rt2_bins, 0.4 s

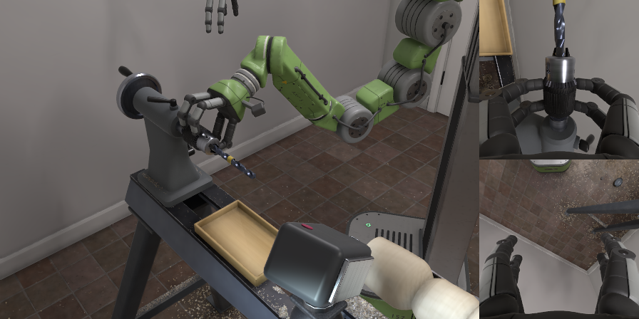R 646 78 1152, 0 0 -100, 0 100 0, 126, tips 18 -74 147, 18 74 147, -18 74 147, -18 -74 147. L 516 667 1120, 45 78 -42, 24 35 90, 38, tips 20 28 131, 18 -27 129, -18 -27 129, -18 27 130. Camera 169 1418 1649, 26 -77 -58, -96 -29 -4

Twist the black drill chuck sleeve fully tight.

0 128 128 128 128 128 128 0 128 128 128 128 128 128 128 128 128 128 128 128 128 129 130 174 96 125 207 128 128 128 128 128 128 128 128 128 128 128 128
